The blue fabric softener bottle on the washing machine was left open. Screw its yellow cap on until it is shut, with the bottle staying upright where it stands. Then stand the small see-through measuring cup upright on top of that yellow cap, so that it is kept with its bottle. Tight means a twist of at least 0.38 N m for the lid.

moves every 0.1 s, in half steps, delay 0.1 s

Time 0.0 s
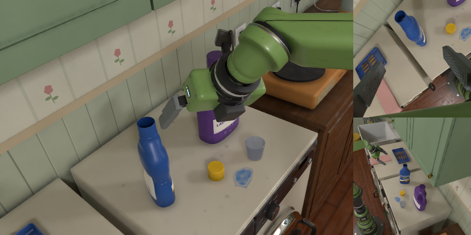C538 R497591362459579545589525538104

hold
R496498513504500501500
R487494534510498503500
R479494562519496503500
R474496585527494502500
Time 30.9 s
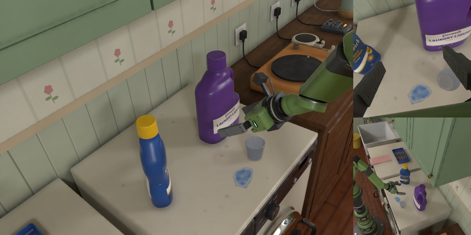C538 R523642419441561553567500575104

R561566542500518500500
R541558528500514498500
R525546517500510498500
R511526506
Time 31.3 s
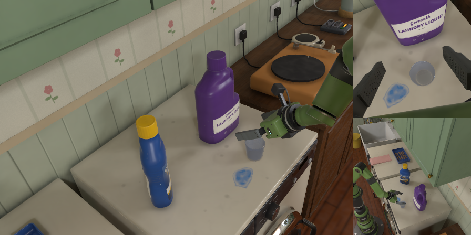C538 R536655428448562559575500566104

R502510502
hold
hold
hold
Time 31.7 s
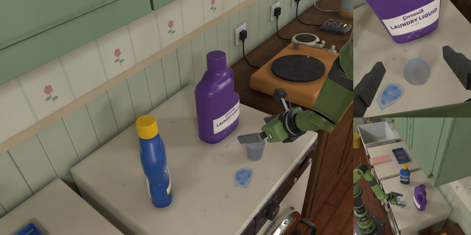C538 R537659429449562560577500564104

R498522500500500500480
R495546505
R491562507
R489564510
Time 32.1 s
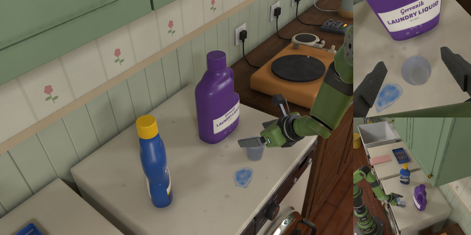C538 R536665429449562560577500564091

R491556509
R495540507
R498520502
R500508500
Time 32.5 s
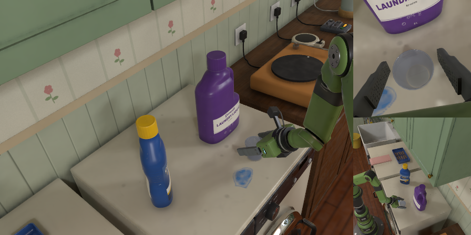C538 R535674431449562560577500564084

hold
R500500500500502500466
hold
R498500500500500500500
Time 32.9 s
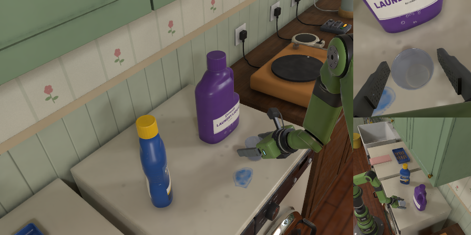C538 R535675431450562561577500564082

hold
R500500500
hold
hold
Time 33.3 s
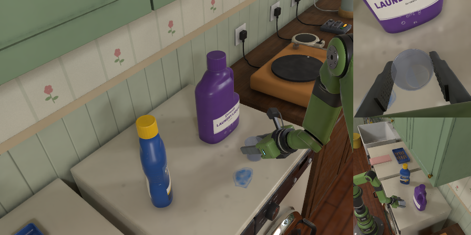C538 R535675431450562560577500564058

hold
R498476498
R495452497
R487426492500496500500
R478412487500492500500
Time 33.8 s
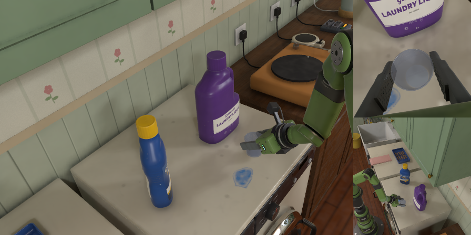C538 R534669430450562560577500564059

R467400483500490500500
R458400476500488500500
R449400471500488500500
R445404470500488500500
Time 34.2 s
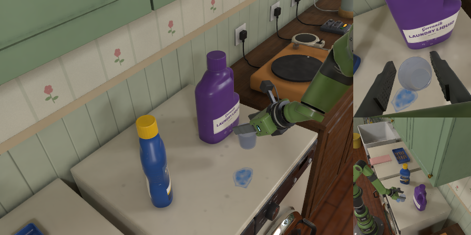C538 R527649426446562557572500570059

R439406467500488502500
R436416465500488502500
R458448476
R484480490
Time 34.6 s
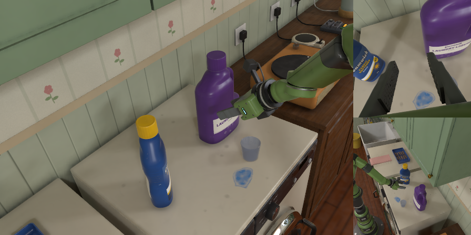C538 R516632420441562553567500575050

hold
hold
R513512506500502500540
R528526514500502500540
